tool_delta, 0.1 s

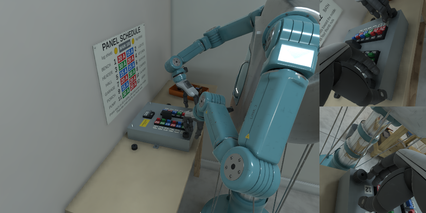R 134 549 909, 1 100 0, 64 -1 -76, 35, tips 15 23 124, 24 75 126, 6 71 125. L 120 549 706, -1 100 0, 46 0 -89, 34, tips 15 -24 125, 24 -71 126, 7 -74 126. Base. Camera 631, -2 51 86, 100 3 0

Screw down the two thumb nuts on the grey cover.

R504479501501500500496t500500500i500492499m500500500 L497521501499501500497t500500500i500500500m500506499 B500500500
